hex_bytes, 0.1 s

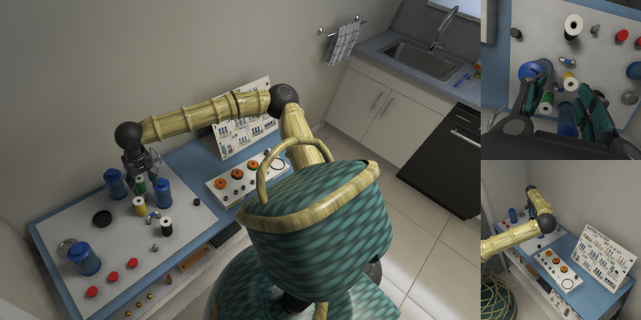R -255 798 582, 1 100 0, -77 1 -64, 57. Camera 986, 8 73 67, 99 -11 0

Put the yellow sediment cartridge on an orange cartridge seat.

7E486C8718008008007C9
